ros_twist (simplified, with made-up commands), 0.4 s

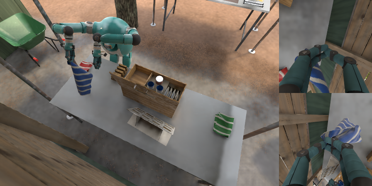R 586 -156 464, 62 0 -78, -78 0 -62, 0, tips 0 -7 146, 12 5 147, -12 4 147. L 584 78 437, 61 -1 -79, 79 -1 62, 0, tips 0 6 142, 12 -1 145, -12 -1 145. Base. Camera 1249 650 1382, -47 -15 -87, -25 97 -3

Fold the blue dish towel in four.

right_twist: {linear: {x: 0.000, y: 0.000, z: 0.000}, angular: {x: 0.00, y: 0.00, z: 0.00}}
right_gripper: {position: 0.000}
right_thumb: {thumb_x: 0.000, thumb_y: 0.000, thumb_z: 0.000}
right_index: {index_x: 0.000, index_y: 0.000, index_z: 0.000}
right_middle: {middle_x: 0.000, middle_y: 0.000, middle_z: 0.000}
left_twist: {linear: {x: 0.000, y: 0.000, z: 0.000}, angular: {x: 0.00, y: 0.00, z: 0.00}}
left_gripper: {position: 0.000}
left_thumb: {thumb_x: 0.000, thumb_y: 0.032, thumb_z: 0.016}
left_index: {index_x: 0.000, index_y: -0.027, index_z: 0.011}
left_middle: {middle_x: 0.000, middle_y: -0.027, middle_z: 0.011}
cmd_vel: {linear: {x: 0.000, y: 0.000}, angular: {z: 0.000}}
